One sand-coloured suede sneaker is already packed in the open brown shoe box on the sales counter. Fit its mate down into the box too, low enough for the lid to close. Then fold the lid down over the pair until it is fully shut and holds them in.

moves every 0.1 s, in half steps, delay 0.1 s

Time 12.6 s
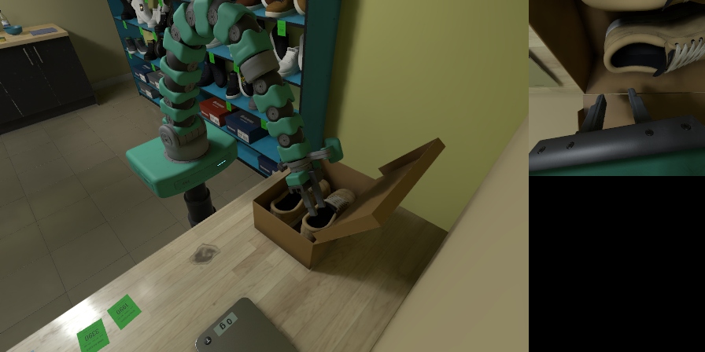C541 R535642380536583457557518580038e485541438

R547432508490466516500
R547432503491468513500
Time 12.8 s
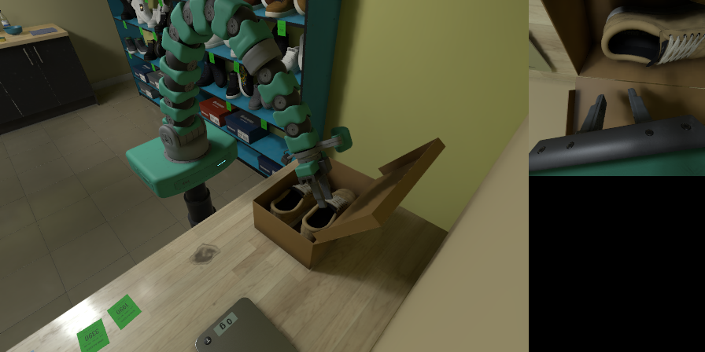C541 R541634381536583458545524586038e484537437

R548432507491468513500
R546434506491466513500
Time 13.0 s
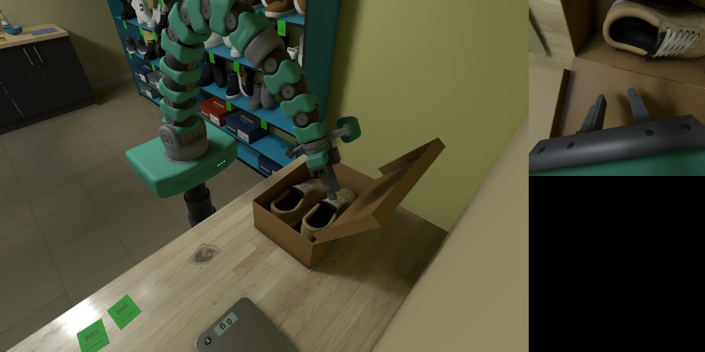C541 R546628382537584459534529590038e484534436

R548434507489466514540
R549438509489468514540
